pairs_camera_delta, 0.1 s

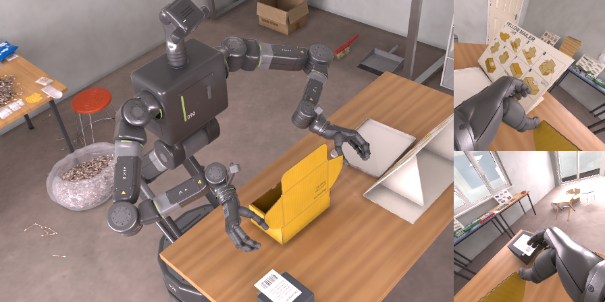R 97 244 1548, 83 55 4, -40 64 -65, 56, tips 14 13 124, 21 84 125, 4 85 125, -12 85 122, -28 87 109. L 418 25 1737, 30 91 -27, -95 27 -14, 56, tips 14 -13 124, 21 -84 125, 4 -84 125, -13 -85 122, -27 -87 109. Base. Camera 1381, -11 -74 -66

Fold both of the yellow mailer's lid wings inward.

R: position x=+0 y=-7 z=+9 rotation rx=+0.1 ry=-0.1 rz=-0.1 grip=+5 thumb thumb_x=+1 thumb_y=-5 thumb_z=+0 index index_x=+0 index_y=+0 index_z=+0 ring ring_x=+0 ring_y=+0 ring_z=+0 little little_x=+0 little_y=+0 little_z=+0 | L: position x=-11 y=+1 z=+2 rotation rx=+0.0 ry=+0.1 rz=+0.2 grip=+6 thumb thumb_x=+1 thumb_y=+6 thumb_z=+0 index index_x=+0 index_y=+0 index_z=+0 middle middle_x=+0 middle_y=+0 middle_z=+0 ring ring_x=+0 ring_y=+0 ring_z=+0
